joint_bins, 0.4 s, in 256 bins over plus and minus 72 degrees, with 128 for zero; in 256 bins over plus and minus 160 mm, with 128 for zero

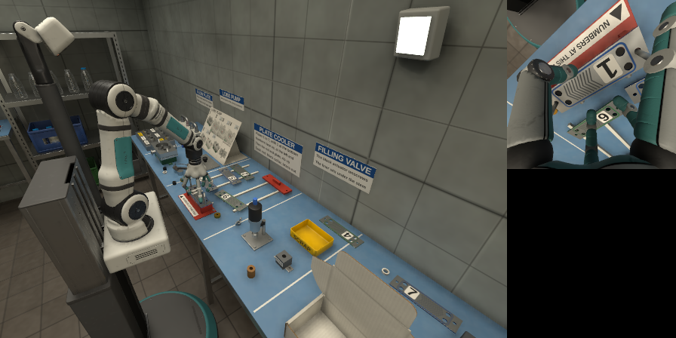R joints -36 5 131 1 45 27, 362 219 84, -2 -1 -100, 99 14 -2, 73, tips 0 -44 147, 111 -36 131, 26 36 147, -26 36 147, -113 -37 129. Torso joints 644. Base. Camera 153 -788 786, 39 77 -51, 89 -46 0

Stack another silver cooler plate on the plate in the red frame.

128 119 119 128 145 122 118 128 128 128 128 128 128 129 128 128 128 128 128 128 128 128 128 128 128 128
